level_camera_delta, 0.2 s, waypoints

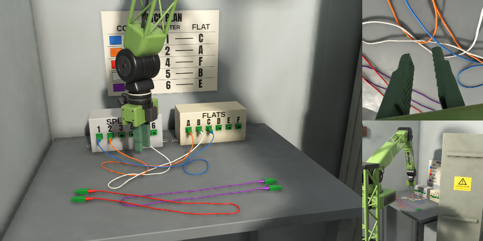R -113 369 839, 0 100 0, 47 0 88, 26. Base. Camera 444, 0 32 95, 100 1 0

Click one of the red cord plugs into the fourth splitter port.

R461502468499481501500 B500500500
